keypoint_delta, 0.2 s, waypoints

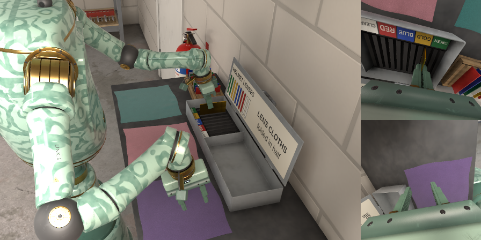R 40 738 644, 26 97 5, -94 26 -22, 50. L 119 789 1179, 25 97 5, -23 0 97, 2. Base. Camera 861, 0 59 81, 100 0 0

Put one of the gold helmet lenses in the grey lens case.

R500500500 L501505500498501504500501496 B500500500
